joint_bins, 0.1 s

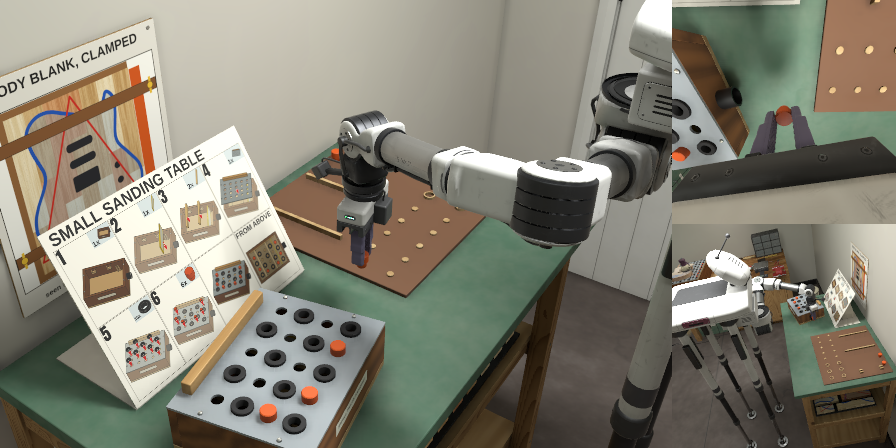R joints -95 106 94 121 79 78 -36, 584 231 976, 1 0 -100, 20 -98 0, 22. Torso joints 687. Base. Camera 19 1117 1758, 47 -68 -57, -82 -57 0

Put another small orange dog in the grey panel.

122 128 127 120 127 130 142 0 128 128 128 128
